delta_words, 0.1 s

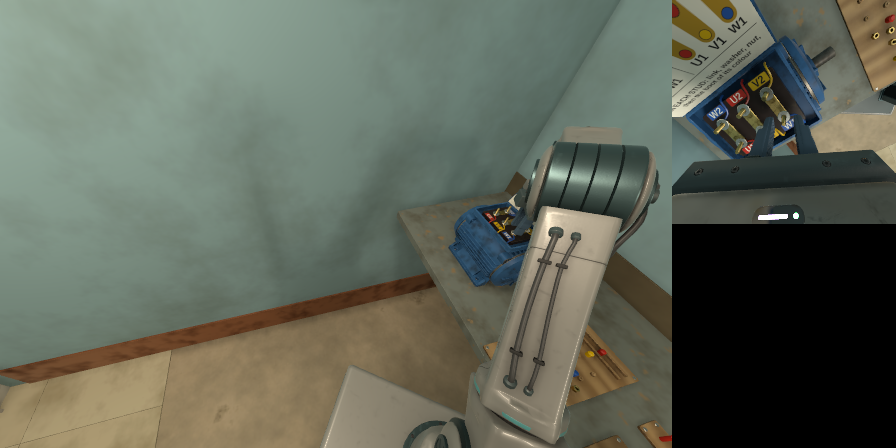R 505 531 494, 0 100 0, -27 0 -96, 25. Base. Camera 749, 0 73 69, 100 0 0

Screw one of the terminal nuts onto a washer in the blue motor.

R right 4 up 30 near 18 ccw 5 close 4 B500500500
